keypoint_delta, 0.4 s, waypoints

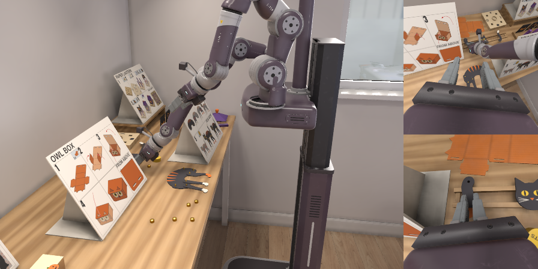R -295 648 1438, -72 69 1, 1 1 100, 15. L -85 346 1279, -59 67 45, 61 0 79, 50. Base. Camera 1478, 0 33 94, 100 0 0

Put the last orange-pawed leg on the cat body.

R502481500500501513499500484 L500500500 B500500500
